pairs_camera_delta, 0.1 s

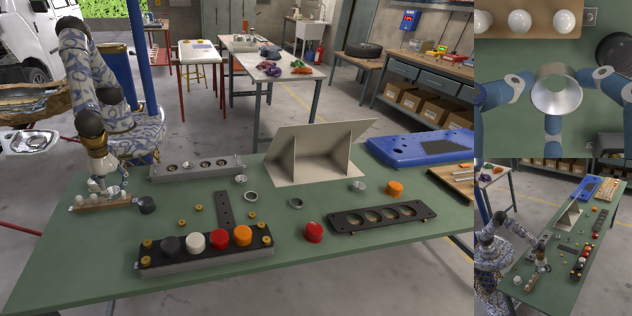R -431 111 871, -2 83 55, 95 19 -25, 44, tips 0 -27 146, 28 16 146, -27 16 146. Base. Camera 700, 1 -82 -57

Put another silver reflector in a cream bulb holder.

position x=+29 y=-25 z=+38 rotation rx=+0.5 ry=+0.0 rz=+0.0 grip=-15 thumb thumb_x=+0 thumb_y=+11 thumb_z=-4 index index_x=-13 index_y=-8 index_z=-5 middle middle_x=+13 middle_y=-7 middle_z=-5 | base forward=+0 left=+0 turn_left=+0.0
